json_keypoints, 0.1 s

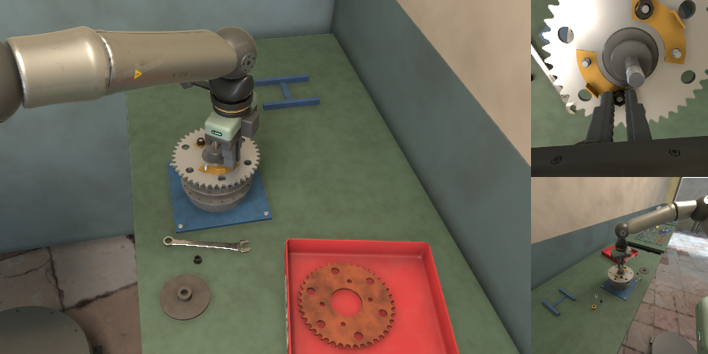R 601 -15 123, 0 0 -100, 58 81 0, 11. Camera 487 -669 777, 18 66 -73, 97 -22 4
{"arm": {"points": [601.0, -14.6, 243.4, 592.1, -27.2, 123.4, 610.1, -2.1, 123.4]}}

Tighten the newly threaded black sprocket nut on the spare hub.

{"arm": {"points": [601.0, -14.6, 243.4, 594.3, -22.0, 123.4, 607.9, -7.3, 123.4]}}
